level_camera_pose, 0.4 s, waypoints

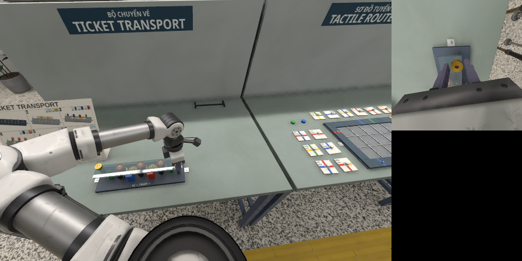R -78 562 348, 0 100 0, 31 0 -95, 35. Base. Camera 1474, 0 72 69, 100 0 0
R481640337500600500531500405035 B500500500

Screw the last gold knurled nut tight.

R480640337501600499595499469035
